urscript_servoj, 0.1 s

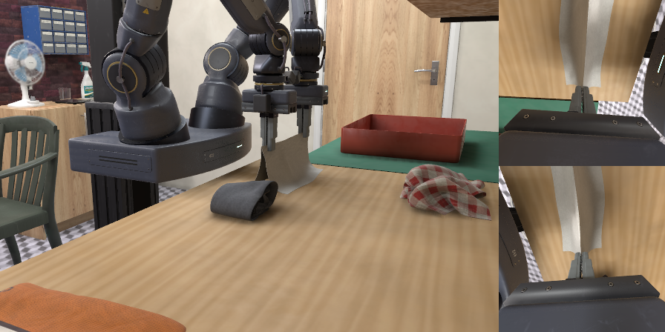R joints -11 30 17 126 -41 42 -28, 331 -90 99, 0 0 -100, 100 -3 0, 2. L joints 8 31 34 126 -50 49 -28, 338 115 100, 1 0 -100, -100 4 -1, 2. Torso joints 515. Base. Camera 739 -1001 281, -44 87 -22, 89 45 0
servoj([-0.1864, 0.5151, 0.2897, 2.1983, -0.7130, 0.7409, -0.4831]) # right
rq_move(250) # right
servoj([0.1432, 0.5373, 0.5908, 2.2066, -0.8803, 0.8466, -0.4861]) # left
rq_move(250) # left
set_torso([0.515])
set_base([0.000, 0.000, 0.0000])

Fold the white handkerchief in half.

servoj([-0.1568, 0.4581, 0.3444, 2.1431, -0.6086, 0.8567, -0.5798]) # right
servoj([0.1645, 0.4813, 0.6457, 2.1564, -0.7688, 0.9381, -0.5803]) # left
rq_move(243) # left
set_base([0.000, 0.000, 0.0001])
